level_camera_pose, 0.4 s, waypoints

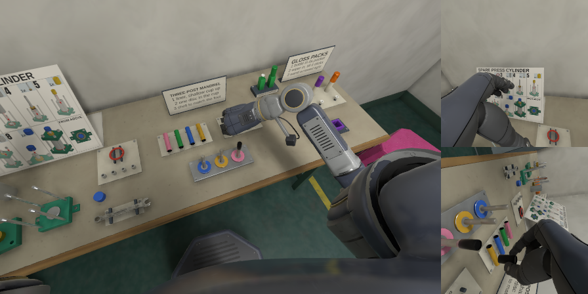R 26 499 376, -32 80 52, -87 -2 -50, 3, tips 15 34 125, 16 60 126, 6 44 65, -10 41 58, -22 41 52. L -395 229 174, 13 86 50, 78 22 -59, 96, tips 15 12 123, 21 -106 124, 4 -106 125, -13 -107 122, -28 -104 102. Base. Head -14 59. Camera 636, 0 86 52, 100 0 0
R506625344468580552413498450003t500500500i500500500m500500500r500500500l500500500 L401557294513586550578522441096t500500500i500500500m500500500r500500500l500500500 B500500500 E500500

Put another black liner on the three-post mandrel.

R501626328467580551414497449000t501509498i501491497r500502499l501499501 L401557293513586550578522441096 E501500
